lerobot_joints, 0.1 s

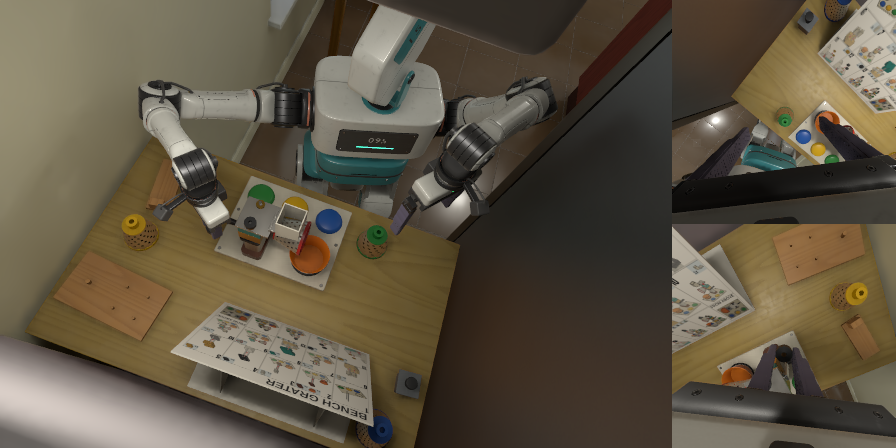R joints 140 67 -110 96 -68 114 -95, 387 -398 223, 0 0 -100, -81 -58 0, 29. L joints 151 8 -117 63 -30 107 -101, 400 60 359, 0 0 -100, 50 -87 0, 128. Torso joints 330. Base. Camera 790 -242 1171, -40 13 -91, 2 99 13
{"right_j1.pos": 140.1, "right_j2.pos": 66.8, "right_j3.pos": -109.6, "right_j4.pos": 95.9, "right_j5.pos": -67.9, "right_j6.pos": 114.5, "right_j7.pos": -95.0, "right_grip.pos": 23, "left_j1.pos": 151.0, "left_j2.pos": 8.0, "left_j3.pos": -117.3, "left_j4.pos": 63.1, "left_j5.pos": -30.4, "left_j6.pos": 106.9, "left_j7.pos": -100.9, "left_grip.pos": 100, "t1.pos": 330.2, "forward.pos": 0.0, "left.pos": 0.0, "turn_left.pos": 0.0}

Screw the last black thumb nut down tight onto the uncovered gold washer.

{"right_j1.pos": 146.4, "right_j2.pos": 64.8, "right_j3.pos": -111.3, "right_j4.pos": 100.7, "right_j5.pos": -60.5, "right_j6.pos": 115.3, "right_j7.pos": -99.3, "right_grip.pos": 14, "left_j1.pos": 151.0, "left_j2.pos": 7.9, "left_j3.pos": -117.3, "left_j4.pos": 62.9, "left_j5.pos": -30.4, "left_j6.pos": 107.0, "left_j7.pos": -101.0, "left_grip.pos": 100, "t1.pos": 329.6, "forward.pos": -0.3, "left.pos": 0.0, "turn_left.pos": 0.0}
